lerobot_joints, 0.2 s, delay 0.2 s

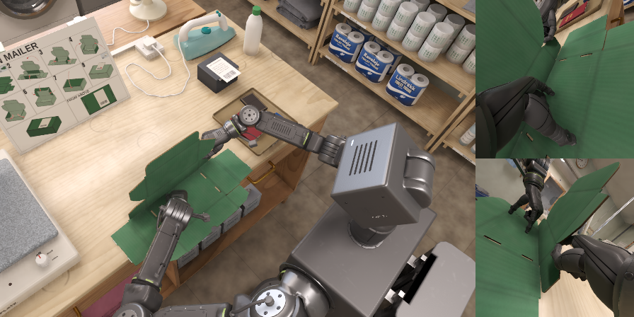R joints 32 30 -32 76 95 -57 -66, 564 -109 897, 15 42 -90, 31 84 45, 0, tips 28 67 78, 24 92 102, 5 34 54, -8 32 50, -18 32 46. L joints 52 41 -78 106 42 -50 29, 489 65 873, 2 -1 -100, -74 67 -2, 56, tips 14 9 103, 13 -82 106, 5 -37 62, -9 -33 56, -18 -32 50. Torso joints 777. Base. Camera 80 405 1945, 32 -46 -83, -74 -66 9
{"right_j1.pos": 32.4, "right_j2.pos": 29.7, "right_j3.pos": -32.0, "right_j4.pos": 76.4, "right_j5.pos": 95.3, "right_j6.pos": -57.2, "right_j7.pos": -66.5, "right_grip.pos": 0, "right_thumb_x.pos": 27.6, "right_thumb_y.pos": 66.7, "right_thumb_z.pos": 77.7, "right_index_x.pos": 24.0, "right_index_y.pos": 92.1, "right_index_z.pos": 102.2, "right_middle_x.pos": 4.7, "right_middle_y.pos": 33.8, "right_middle_z.pos": 54.0, "right_ring_x.pos": -8.1, "right_ring_y.pos": 31.9, "right_ring_z.pos": 49.5, "right_little_x.pos": -18.3, "right_little_y.pos": 31.6, "right_little_z.pos": 45.8, "left_j1.pos": 52.1, "left_j2.pos": 40.6, "left_j3.pos": -77.9, "left_j4.pos": 106.1, "left_j5.pos": 41.7, "left_j6.pos": -50.2, "left_j7.pos": 28.7, "left_grip.pos": 69, "left_thumb_x.pos": 14.2, "left_thumb_y.pos": 9.3, "left_thumb_z.pos": 102.7, "left_index_x.pos": 13.5, "left_index_y.pos": -81.7, "left_index_z.pos": 105.8, "left_middle_x.pos": 5.4, "left_middle_y.pos": -36.5, "left_middle_z.pos": 62.4, "left_ring_x.pos": -8.5, "left_ring_y.pos": -33.3, "left_ring_z.pos": 56.0, "left_little_x.pos": -18.0, "left_little_y.pos": -32.5, "left_little_z.pos": 50.1, "t1.pos": 776.9, "forward.pos": 0.0, "left.pos": 0.0, "turn_left.pos": 0.0}

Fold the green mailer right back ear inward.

{"right_j1.pos": 27.3, "right_j2.pos": 31.9, "right_j3.pos": -25.8, "right_j4.pos": 72.8, "right_j5.pos": 97.3, "right_j6.pos": -51.3, "right_j7.pos": -69.8, "right_grip.pos": 0, "right_thumb_x.pos": 28.0, "right_thumb_y.pos": 63.8, "right_thumb_z.pos": 80.7, "right_index_x.pos": 24.8, "right_index_y.pos": 92.6, "right_index_z.pos": 101.5, "right_middle_x.pos": 4.7, "right_middle_y.pos": 33.8, "right_middle_z.pos": 53.9, "right_ring_x.pos": -8.1, "right_ring_y.pos": 32.0, "right_ring_z.pos": 49.4, "right_little_x.pos": -17.7, "right_little_y.pos": 31.7, "right_little_z.pos": 46.2, "left_j1.pos": 51.9, "left_j2.pos": 40.0, "left_j3.pos": -78.6, "left_j4.pos": 104.8, "left_j5.pos": 42.2, "left_j6.pos": -50.0, "left_j7.pos": 27.8, "left_grip.pos": 51, "left_thumb_x.pos": 13.3, "left_thumb_y.pos": 6.7, "left_thumb_z.pos": 102.4, "left_index_x.pos": 16.6, "left_index_y.pos": -76.7, "left_index_z.pos": 106.9, "left_middle_x.pos": 5.4, "left_middle_y.pos": -37.0, "left_middle_z.pos": 62.4, "left_ring_x.pos": -8.4, "left_ring_y.pos": -33.2, "left_ring_z.pos": 56.4, "left_little_x.pos": -17.6, "left_little_y.pos": -32.4, "left_little_z.pos": 50.6, "t1.pos": 776.1, "forward.pos": 0.0, "left.pos": -0.1, "turn_left.pos": 0.0}
